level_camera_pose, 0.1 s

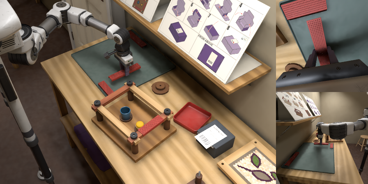R -120 1164 1330, 0 100 0, -56 0 83, 34. Base. Camera 2018, -3 70 71, 100 4 0
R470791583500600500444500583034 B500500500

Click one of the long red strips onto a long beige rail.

R470786578500600500450500587000
